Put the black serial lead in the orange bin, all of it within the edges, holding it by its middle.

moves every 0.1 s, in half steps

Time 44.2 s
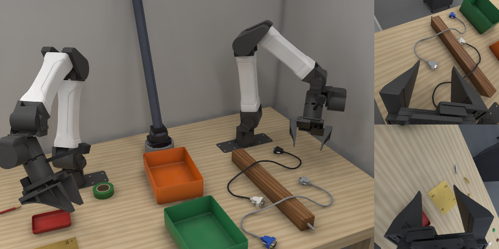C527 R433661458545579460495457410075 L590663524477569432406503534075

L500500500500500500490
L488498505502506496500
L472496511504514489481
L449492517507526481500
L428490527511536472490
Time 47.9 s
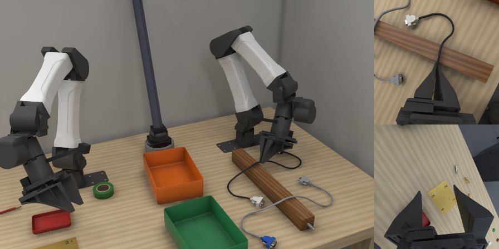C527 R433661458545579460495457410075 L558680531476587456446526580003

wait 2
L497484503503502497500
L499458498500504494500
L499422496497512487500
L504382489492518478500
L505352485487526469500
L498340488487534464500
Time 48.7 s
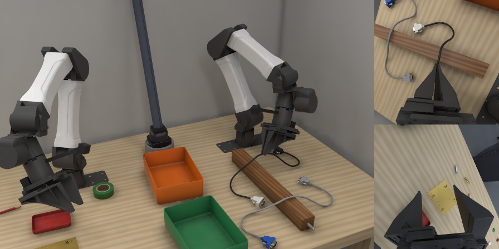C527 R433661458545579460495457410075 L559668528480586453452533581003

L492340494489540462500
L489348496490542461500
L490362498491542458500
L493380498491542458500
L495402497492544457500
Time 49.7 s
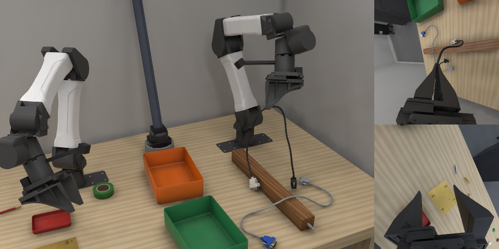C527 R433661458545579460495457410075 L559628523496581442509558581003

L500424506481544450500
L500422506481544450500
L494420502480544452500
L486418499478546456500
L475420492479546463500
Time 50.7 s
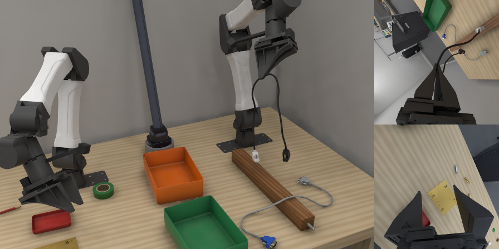C527 R433661458545579460495457410075 L551603519493567426560562551003

L366452488502548527500
L350458494509550532500
L338466501513552536500
L335472509518552537500
L332478522521552537500
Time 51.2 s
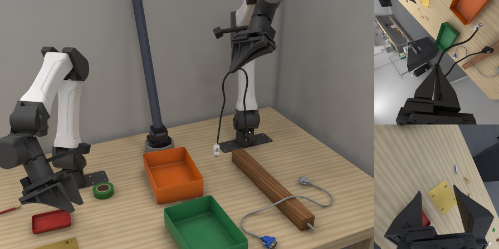C527 R433661458545579460495457410075 L529598517464567434565568534003

L333482535523552536500
L336484545524550535500
L344484548523546530500
L359482547521540527500
L372478544518536524500
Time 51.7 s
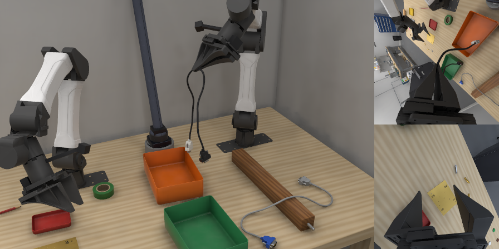C527 R433661458545579460495457410075 L504598523439568458564573526003

L391478538515530521500
L406478535513526518500
L425478529510520515500
L439478523508514512500
L455478515505510512500
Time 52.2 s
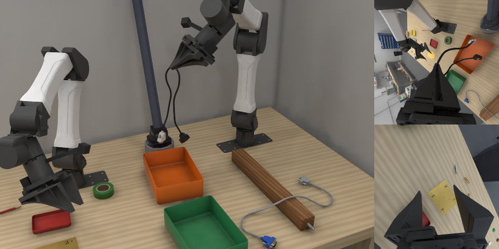C527 R433661458545579460495457410075 L489598529431567475563574523003

hold
L479480503
hold
hold
hold
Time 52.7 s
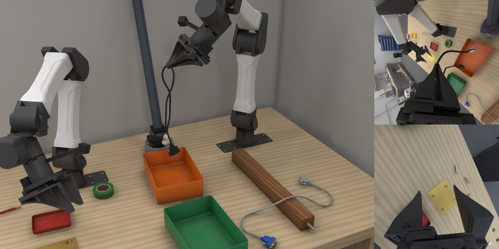C527 R433661458545579460495457410075 L487598530430567476563574524003

hold
hold
hold
hold
L486498499503502503500
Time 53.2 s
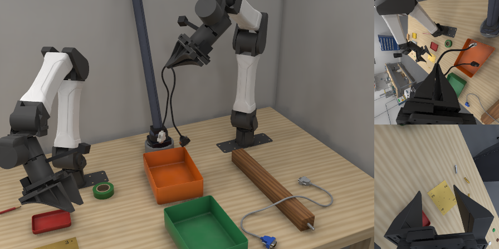C527 R433661458545579460495457410075 L487598530430567477563574524003

L486516499506500498500
L485540497513498491500
L488566495520496483500
L491594492525492476500
L492612488528490471500
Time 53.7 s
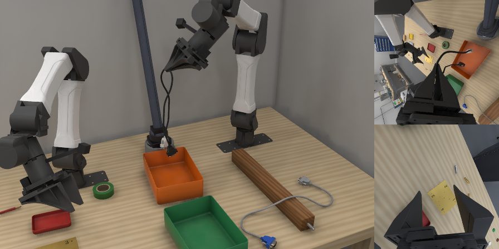C527 R433661458545579460495457410075 L486602531432571481565571528003

L497622487528488468500
L504622483524488466500
L525616468510494468500
L549610453494500471500
L573602438476508475500
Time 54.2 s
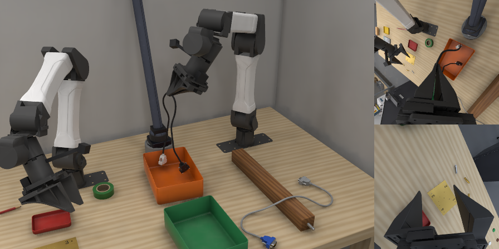C527 R433661458545579460495457410075 L488621530446584489575553540003

L586598425462516477500
L561596414458522481500
L519590411456530485500
L467586412458534488500
L429590411467534492500
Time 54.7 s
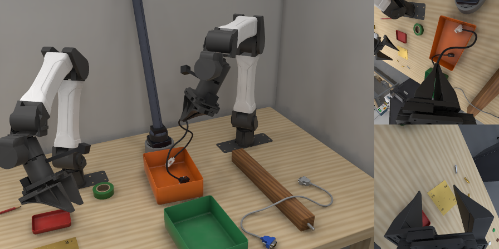C527 R433661458545579460495457410075 L496636520454587482583549527003

L401598411477530491500
L384600420484528493500
L375588428488524495500
L375570433487520500500
L390560451488518502500
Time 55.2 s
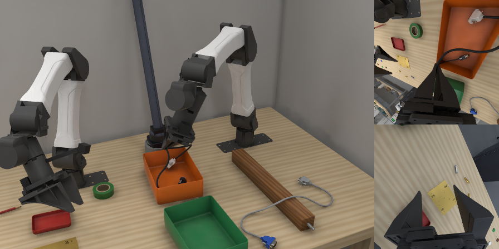C527 R433661458545579460495457410075 L480653509456588485588546511003

L418564478494514502500
L469570519504510499500
L511576553513506497500
L542588583523504493500
L555596605533506490500
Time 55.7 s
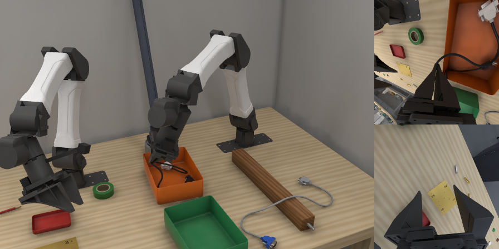C527 R433661458545579460495457410075 L473665511456589489589545507003

L545586614538510492500
L524578606535514494500
L510568586526524496500
L500556568513534500500
L496542548500544500500
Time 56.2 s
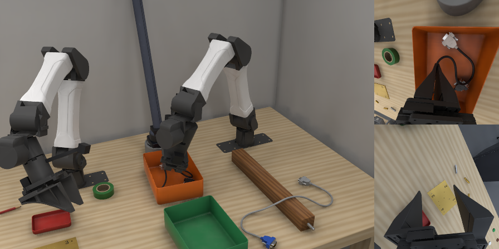C527 R433661458545579460495457410075 L480678527462592509592537509003

L496534529491548502500
L499526517483552501500
L501520510479554503500
L501518504476556502500
L500518500473556502500
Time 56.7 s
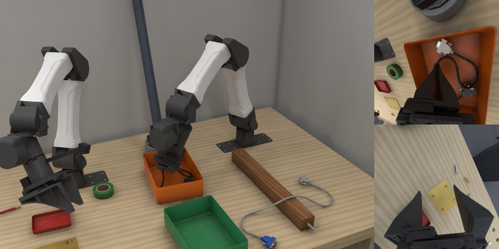C527 R433661458545579460495457410075 L479681530463592512591539484003

L499518496472556501500
L499516493470556502500
L498516488470556502500
L498514488469556503500
L497512487470552502500
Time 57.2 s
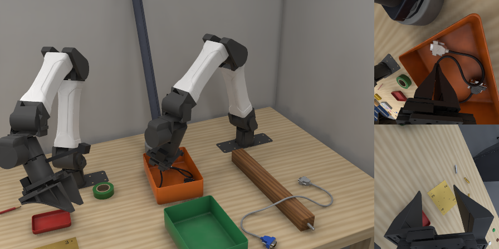C527 R433661458545579460495457410075 L479682531464593510582537456003

L497510487470548502500
L497508487474542501500
L497506487477536501500
hold
hold
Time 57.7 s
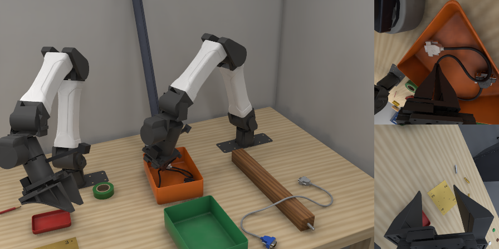C527 R433661458545579460495457410075 L479683530464593507571532437003

L498502491490512501500
hold
L498502494493506501514
hold
hold
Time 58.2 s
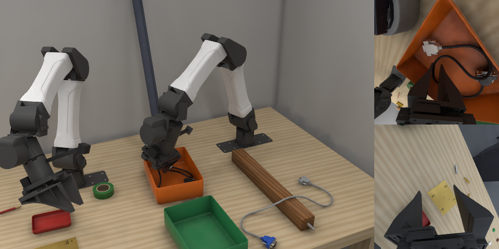C527 R433661458545579460495457410075 L479683530464593506568531433017

hold
hold
hold
hold
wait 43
L502498496496502498505
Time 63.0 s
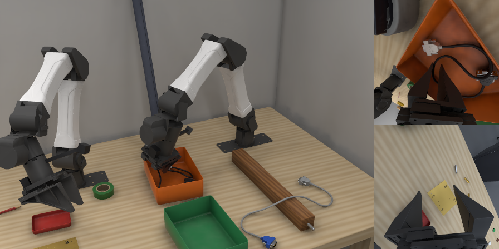C527 R433661458545579460495457410075 L478683530464593506568531433017

L509480495
L518454493496502498508
L526418494
L532376491494502500510
L529338491493502504500
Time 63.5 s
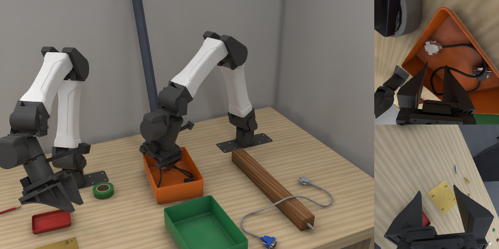C527 R433661458545579460495457410075 L480677529465593507568530433040

L536318496494500505504
L562330518499500508500
L593354544505498509504
L621380568510498512500
L630398579514498517500
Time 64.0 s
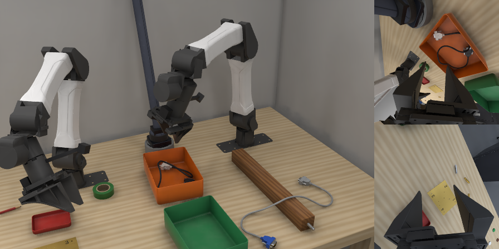C527 R433661458545579460495457410075 L489651529458591501567531433048

L619418578513500518500
L600440575514504517500
L567464561515506511500
L540482544512508508503
hold
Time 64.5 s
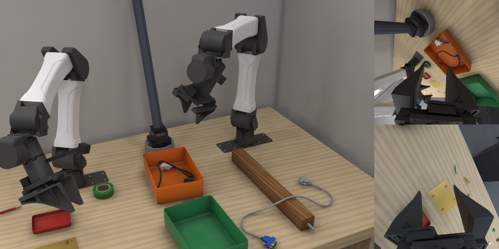C527 R433661458545579460495457410075 L503642537452587503566539435051

L509500523508506504500
hold
hold
L505498512
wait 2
L490516501500492503496
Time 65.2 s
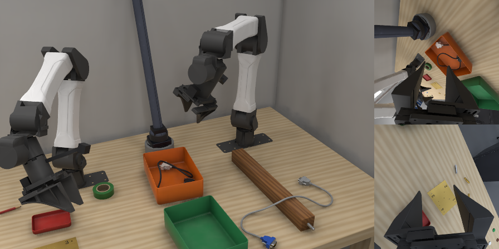C527 R433661458545579460495457410075 L504642539451587506564540435051

L472536492497484505490
L448560479491472508500
L425582464485460510495
L404594445479450513500
L389600429475442514495
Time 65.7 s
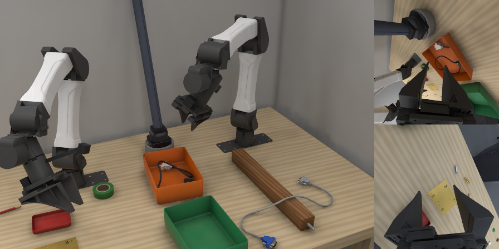C527 R433661458545579460495457410075 L499652539451587502570541441036

L386594421472442516500
L389586419472444516500
L397584422
L410582432483464511496
L428572440
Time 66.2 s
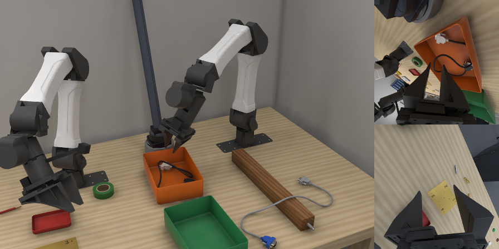C527 R433661458545579460495457410075 L484667531449584482580539454027

L444560453
L462542467
hold
hold
L490512495497498500473
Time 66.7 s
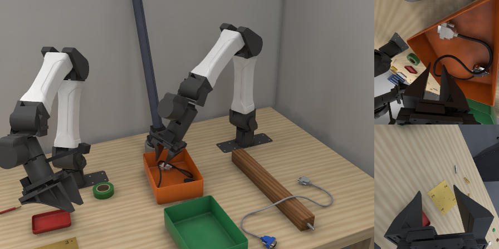C527 R433661458545579460495457410075 L477673525448581475582540458027

hold
hold
L498514501500498497500
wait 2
L502518499499506493500
L503522495497514487500
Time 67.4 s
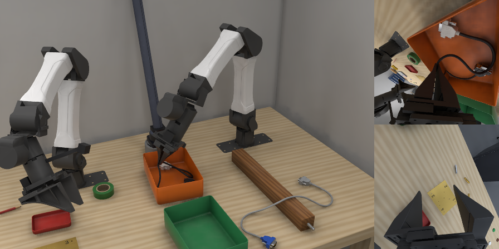C527 R433661458545579460495457410075 L477673525447581474582540458003

L507526489493524480500
L508528485489534472500
L509522479486542468500
L512518477483548465500
L518522474480550462500
